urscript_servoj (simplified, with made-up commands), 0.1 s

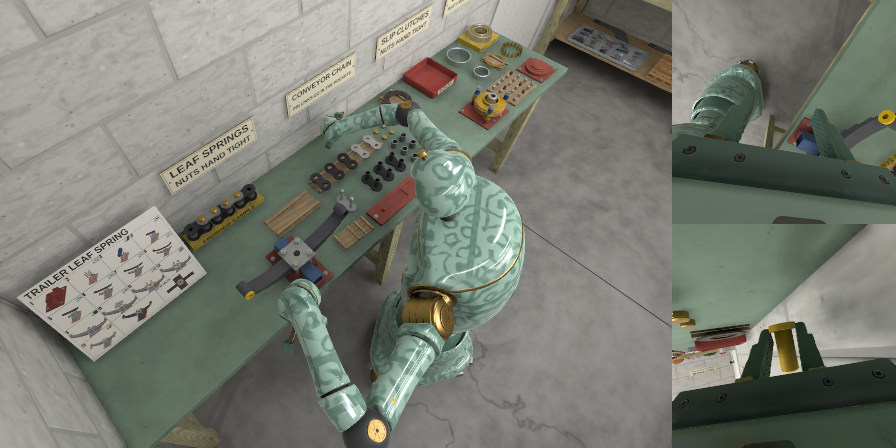R joints 88 60 -97 77 68 -111 -28, 545 -618 70, 5 -85 -53, 100 4 2, 28. L joints 149 72 -117 125 -110 120 -96, 385 327 246, 1 0 -100, 96 -27 1, 70. Torso joints 249. Base. Camera 225 606 1268, 14 -51 -85, -96 -27 0
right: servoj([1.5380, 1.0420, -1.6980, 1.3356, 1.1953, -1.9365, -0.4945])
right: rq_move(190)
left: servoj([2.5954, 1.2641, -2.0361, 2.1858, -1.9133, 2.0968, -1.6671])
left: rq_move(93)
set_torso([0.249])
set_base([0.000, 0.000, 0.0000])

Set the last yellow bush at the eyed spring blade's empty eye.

right: servoj([1.6319, 1.1526, -1.6255, 1.4720, 1.2533, -1.9498, -0.6344])
right: rq_move(255)
set_base([0.000, 0.000, 0.0001])
